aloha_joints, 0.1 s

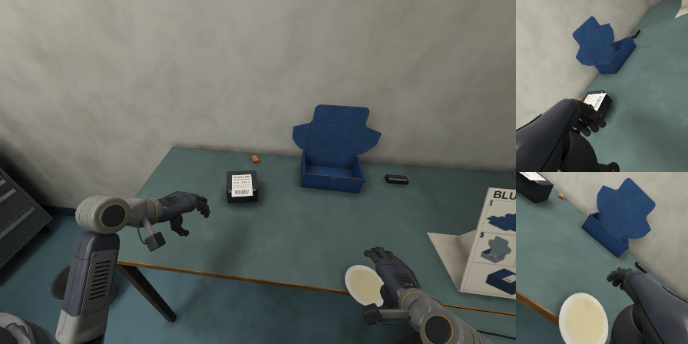R joints 45 -22 -15 133 19 -70 -32, 366 -260 73, 20 -1 -98, 98 -1 20, 96, tips 15 -26 115, 21 120 115, 4 120 117, -13 121 113, -28 117 93. L joints 70 26 -54 117 52 -86 -26, 447 223 148, 17 -12 -98, -81 55 -21, 55, tips 15 -12 124, 21 -81 125, 4 -82 125, -13 -82 122, -27 -85 110. Torso joints 576. Base. Camera 116 10 646, 75 8 -66, 11 -99 0
[1.216, 0.451, -0.942, 2.045, 0.916, -1.509, -0.450, 0.57, 0.015, -0.012, 0.124, 0.021, -0.081, 0.125, 0.004, -0.082, 0.125, -0.013, -0.082, 0.122, -0.027, -0.085, 0.110, 0.777, -0.379, -0.258, 2.316, 0.336, -1.213, -0.560, 1.00, 0.015, -0.026, 0.115, 0.021, 0.120, 0.115, 0.004, 0.120, 0.117, -0.013, 0.121, 0.113, -0.028, 0.117, 0.093, 0.576, 0.000, 0.000, 0.000]

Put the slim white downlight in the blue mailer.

[1.216, 0.451, -0.942, 2.045, 0.916, -1.509, -0.449, 0.57, 0.015, -0.011, 0.124, 0.021, -0.082, 0.125, 0.004, -0.081, 0.125, -0.013, -0.083, 0.122, -0.027, -0.084, 0.110, 0.772, -0.398, -0.254, 2.281, 0.341, -1.164, -0.580, 1.00, 0.015, -0.023, 0.118, 0.021, 0.117, 0.118, 0.004, 0.117, 0.119, -0.013, 0.118, 0.115, -0.028, 0.115, 0.095, 0.576, 0.000, 0.000, 0.000]
